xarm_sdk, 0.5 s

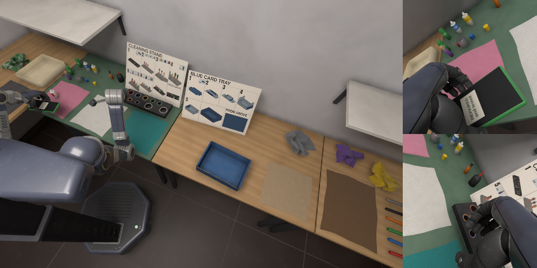R 487 -152 171, 8 4 -100, 91 40 8, 39, tips 15 20 124, 21 74 126, 4 74 126, -13 75 122, -27 76 109. L 487 288 130, 3 0 -100, -99 11 -3, 66, tips 15 -6 124, 20 -87 125, 4 -88 125, -12 -87 122, -28 -84 109. Base. Camera -165 -575 1004, 50 -3 -86, 2 -100 5
right.set_servo_cartesian([487.2, -151.6, 170.7, 175.2, -0.1, 113.4])
right.set_gripper_position(349)
right.move_thumb(14.7, 19.7, 124.4)
right.move_index(21.1, 74.2, 125.6)
right.move_middle(3.7, 74.1, 125.5)
right.move_ring(-12.9, 74.8, 121.5)
right.move_little(-27.1, 76.3, 109.4)
left.set_servo_cartesian([486.8, 288.4, 129.9, -178.0, 0.2, -96.4])
left.set_gripper_position(589)
left.move_thumb(14.9, -6.1, 124.4)
left.move_index(20.5, -87.4, 125.3)
left.move_middle(3.7, -87.8, 125.3)
left.move_ring(-12.3, -87.4, 121.6)
left.move_little(-27.6, -83.5, 109.3)
base.move(0.0, 0.0, 0.0)

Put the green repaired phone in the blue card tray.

right.set_servo_cartesian([487.5, -150.7, 171.6, 176.1, -0.2, 111.6])
right.set_gripper_position(351)
right.move_thumb(14.8, 19.4, 124.4)
right.move_index(21.1, 73.5, 125.6)
right.move_middle(3.8, 74.2, 125.5)
right.move_ring(-12.8, 74.5, 121.5)
right.move_little(-27.2, 76.1, 109.4)
left.set_servo_cartesian([468.1, 310.2, 130.6, -178.3, 0.5, -95.8])
left.set_gripper_position(459)
left.move_thumb(14.6, -31.7, 121.5)
left.move_index(20.2, -74.2, 124.6)
left.move_middle(4.0, -80.3, 124.4)
left.move_ring(-12.6, -83.7, 121.5)
base.move(0.0, -0.1, 0.0)
